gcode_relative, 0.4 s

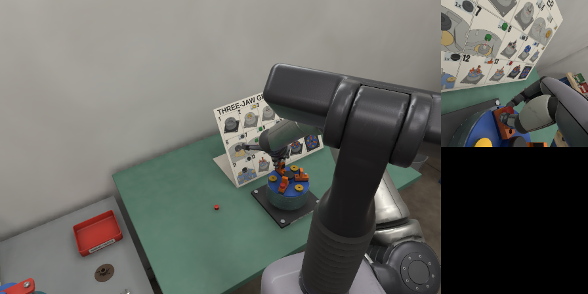R 589 -175 982, 0 -4 -100, 71 -70 3, 4, tips 12 27 104, 13 49 106, 6 38 53, -8 36 47. Base. Camera -132 173 1721, 75 -16 -64, -25 -97 -5

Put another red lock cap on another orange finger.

G91 G1 X0.0 Y0.0 Z0.0 A0.0 B0.0 C0.0 S5.5
M100 (thumb) -1.5 -14.7 4.0
M100 (index) -1.9 13.9 4.8
